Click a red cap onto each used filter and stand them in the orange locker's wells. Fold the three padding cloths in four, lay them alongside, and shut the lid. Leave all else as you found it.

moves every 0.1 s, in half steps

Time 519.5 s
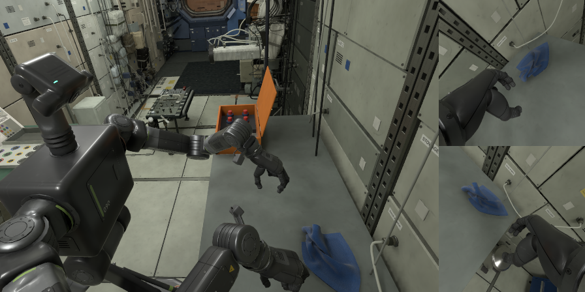C533 R529656335500600500599500514050t515514624i523579625m506579625r490540566l479539559e456613269 L534651413500600500403500524049t515485624i524421625m506421625r490460566l479461560e469646471

B506500500
B519501500
B532502501
B539502501
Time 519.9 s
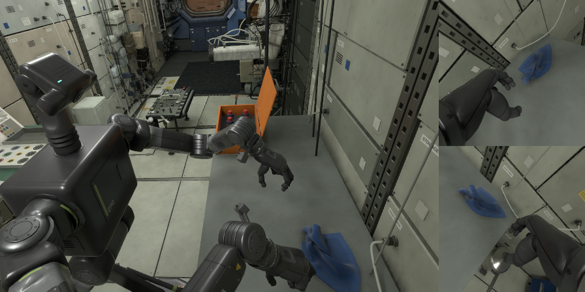C533 R534654335501600500599499514050t515514624i523579625m506579625r490540566l479539559e463613269 L539649413501600500403501524049t515485624i524421625m506421625r490460566l479461560e476646470

B537501501
B528501500
B513501500
hold
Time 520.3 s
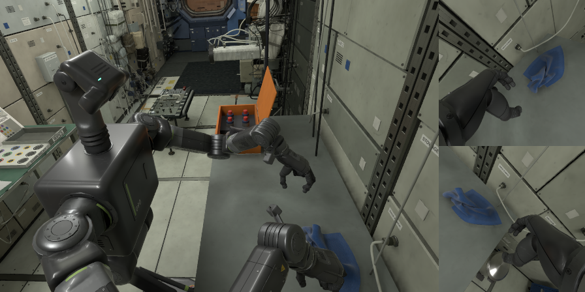C533 R550657335499600500599501515050t515514624i523579625m506579625r490540566l479539559e475613268 L555652412499600500403499524049t515485624i524421625m506421625r490460566l479461560e488646471

hold
hold
hold
hold
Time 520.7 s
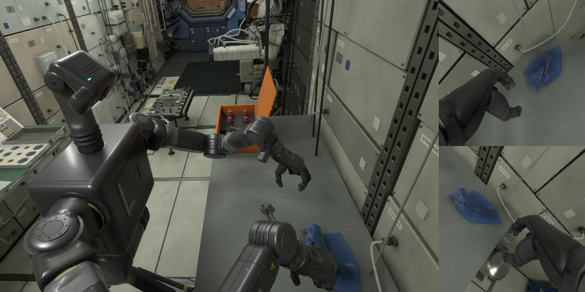C533 R547655335500600500599500515050t515514624i523579625m506579625r490540566l479539559e475613269 L552651413500600500403500524049t515485624i524421625m506421625r490460566l479461560e488646470

hold
hold
hold
hold
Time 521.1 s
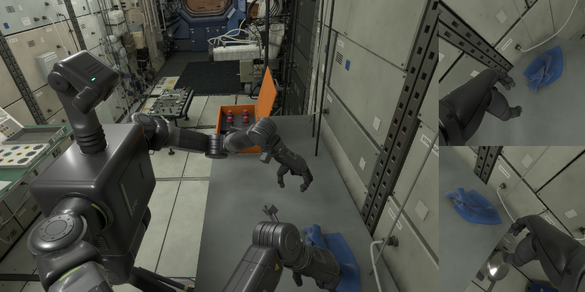C533 R548656335500600500599500515050t515514624i523579625m506579625r490540566l479539559e475613269 L553651413500600500403500524049t515485624i524421625m506421625r490460566l479461560e488646470

hold
R508504506500498500500t500502500i500498500m500498500 L508506496500502500500t500499500i500502500m500501500
R515508509500496500500t500505500m500498499r500500499 L515508487500504500500t500495500i499502500
R525510515500494500500t500501500m500499500r500501500 L527512480500508500500t500499500
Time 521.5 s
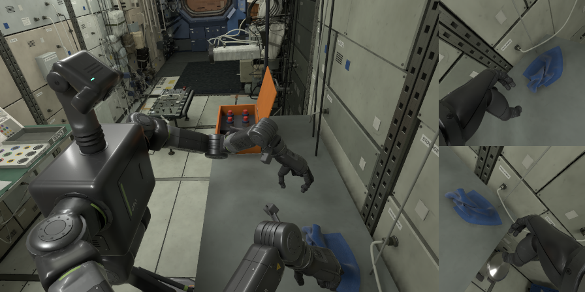C533 R549656336500600500599500516047t515516624i523578625m506578625r490540566l479539559e476613270 L554652412500600500403500525047t515484624i524422625m506421625r490460566l479461560e488646469

R533512520500492498500r500501500 L535516474500510498500
R541514524500492498500r500500501 L542520469500510498500
R544518527500490498500 L546522465500512498500
R546518527500490498500 L548522465498512498500
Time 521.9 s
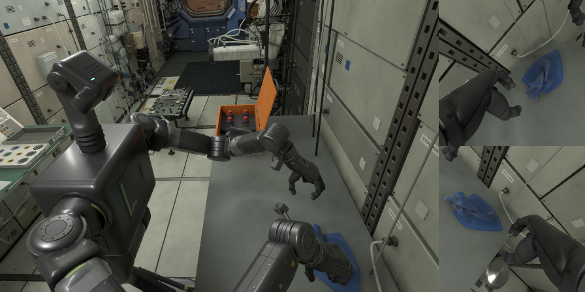C533 R557659340501600500598499521047t515516624i523577625m506578625r490540566l479539559e481615275 L562655406500600500405500532047t515484624i523423625m506422625r490460566l479461560e492645464

R548518527500490498500 L548522463498512498500
R548516525502490498500 L548522465500514498500
R546518527502488498500 L548522465500514498500
R546522525500488498500 L548528469500512498500
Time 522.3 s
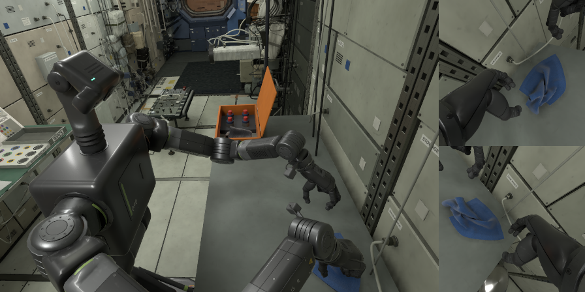C533 R567662345501600501596499529047t515516624i523577625m506578625r490540566l479539559e486617283 L572659399501600500409501540047t515484624i523423625m506422625r490460566l479461560e495643456

R544526525500490498500 L546532471498510496500
R543530521 L545540475498508496500
R539534520502496498500e518510541 L541542480498506496500
R535534518502496496500e518508539 L537542484500504498500
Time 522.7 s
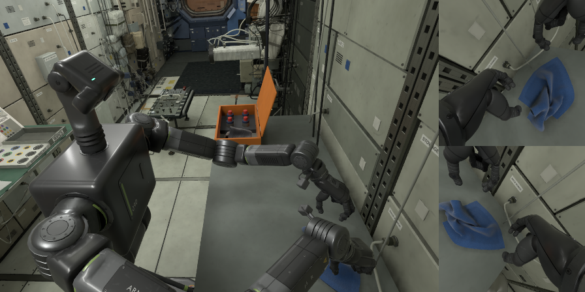C533 R576668350501600501594498534047t515516624i523577625m506578625r490540566l479539559e491619292 L582666393502600499411502546047t515484624i523423625m506422625r490460566l479461560e498641449

R531532514500496496500 L533540486500504498500
R523526513500496498500 L525532488
R517518509 L518524493498502496500
hold
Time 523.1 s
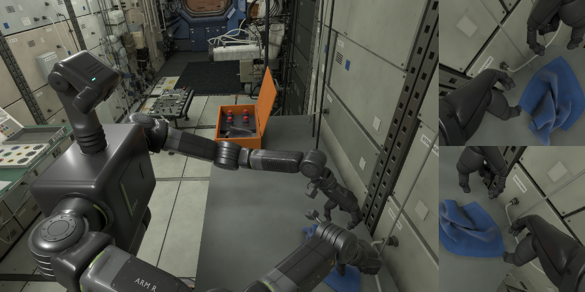C533 R581673352502600501593497536047t515516624i523577625m506578625r490540566l479539559e493621298 L588673391503600498412503548047t515484624i523423625m506422625r490460566l479461560e499639443

R500504502500500498500
hold
hold
L498502500
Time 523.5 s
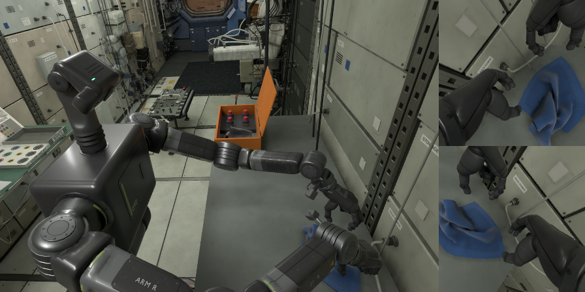C533 R582674353503600501593497536047t515516624i523577625m506578625r490540566l479539559e493621298 L588673391503600498412504548047t515484624i523423625m506422625r490460566l479461560e499639443

hold
hold
hold
R498512502 L498512500
R500528502 L500528500
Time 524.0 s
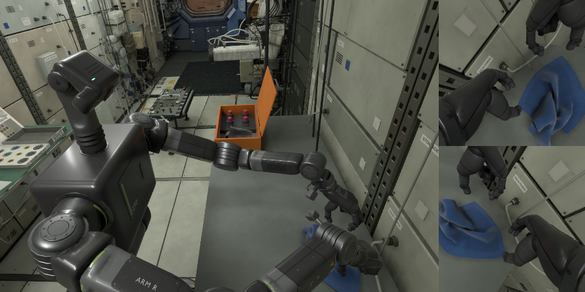C533 R582675353503600501593497536047t515516624i523577625m506578625r490540566l479539559e493622298 L588675391503600498412504548047t515484624i523423625m506422625r490460566l479461560e499640443

R500546504 L500546502502500502500
R502556502 L500554502
R500560502500498500500 L498560500
R500560502 L494560500
